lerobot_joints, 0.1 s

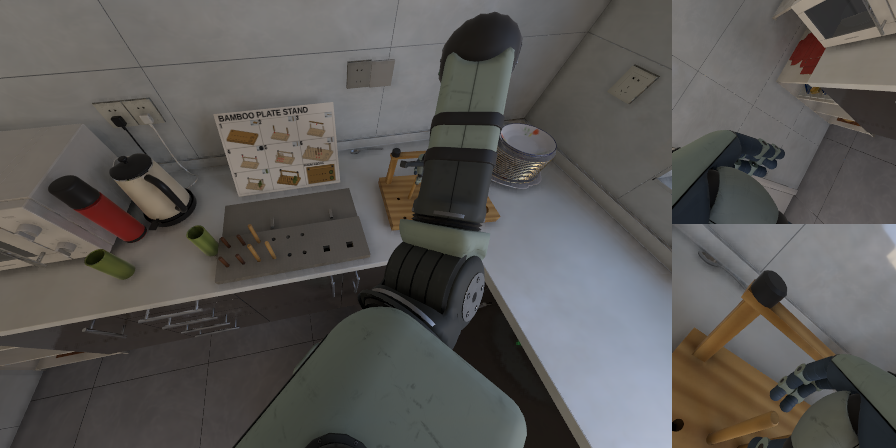R joints 148 42 -62 106 -14 14 -2, 266 -660 946, -1 0 -100, 47 -88 0, 33, tips 12 16 105, 20 62 106, 5 62 105, -8 34 55. L joints 157 -8 -58 120 -31 -10 6, 411 454 1155, 0 0 -100, -82 -58 -1, 81, tips 13 10 103, 18 -89 104, 3 -89 105, -11 -90 102. Torso joints 781. Base. Head -48 56. Camera 100 -54 1501, 37 -41 -83, -74 -67 0
{"right_j1.pos": 147.6, "right_j2.pos": 42.2, "right_j3.pos": -62.1, "right_j4.pos": 105.6, "right_j5.pos": -14.2, "right_j6.pos": 13.5, "right_j7.pos": -2.2, "right_grip.pos": 41, "right_thumb_x.pos": 12.3, "right_thumb_y.pos": 16.4, "right_thumb_z.pos": 104.5, "right_index_x.pos": 20.1, "right_index_y.pos": 62.1, "right_index_z.pos": 105.7, "right_middle_x.pos": 5.2, "right_middle_y.pos": 62.3, "right_middle_z.pos": 105.1, "right_ring_x.pos": -8.1, "right_ring_y.pos": 34.1, "right_ring_z.pos": 55.3, "left_j1.pos": 157.1, "left_j2.pos": -8.1, "left_j3.pos": -57.8, "left_j4.pos": 120.4, "left_j5.pos": -30.9, "left_j6.pos": -10.3, "left_j7.pos": 6.1, "left_grip.pos": 100, "left_thumb_x.pos": 12.7, "left_thumb_y.pos": 10.3, "left_thumb_z.pos": 103.3, "left_index_x.pos": 17.7, "left_index_y.pos": -89.0, "left_index_z.pos": 104.3, "left_middle_x.pos": 3.3, "left_middle_y.pos": -89.5, "left_middle_z.pos": 105.3, "left_ring_x.pos": -10.6, "left_ring_y.pos": -90.1, "left_ring_z.pos": 102.1, "t1.pos": 780.7, "forward.pos": 0.0, "left.pos": 0.0, "turn_left.pos": 0.0, "pan.pos": -48.0, "tilt.pos": 56.5}

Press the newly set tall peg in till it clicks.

{"right_j1.pos": 149.1, "right_j2.pos": 40.2, "right_j3.pos": -63.7, "right_j4.pos": 104.2, "right_j5.pos": -14.7, "right_j6.pos": 9.8, "right_j7.pos": -1.5, "right_grip.pos": 42, "right_thumb_x.pos": 12.5, "right_thumb_y.pos": 16.2, "right_thumb_z.pos": 104.5, "right_index_x.pos": 20.1, "right_index_y.pos": 62.7, "right_index_z.pos": 105.7, "right_middle_x.pos": 5.1, "right_middle_y.pos": 62.4, "right_middle_z.pos": 105.0, "right_ring_x.pos": -8.1, "right_ring_y.pos": 34.1, "right_ring_z.pos": 55.4, "left_j1.pos": 157.1, "left_j2.pos": -8.1, "left_j3.pos": -57.8, "left_j4.pos": 120.4, "left_j5.pos": -30.9, "left_j6.pos": -10.3, "left_j7.pos": 6.1, "left_grip.pos": 100, "left_thumb_x.pos": 12.6, "left_thumb_y.pos": 10.3, "left_thumb_z.pos": 103.3, "left_index_x.pos": 17.8, "left_index_y.pos": -89.0, "left_index_z.pos": 104.3, "left_middle_x.pos": 3.3, "left_middle_y.pos": -89.5, "left_middle_z.pos": 105.3, "left_ring_x.pos": -10.6, "left_ring_y.pos": -90.1, "left_ring_z.pos": 102.1, "t1.pos": 780.6, "forward.pos": 0.0, "left.pos": 0.1, "turn_left.pos": 0.0, "pan.pos": -47.8, "tilt.pos": 56.5}
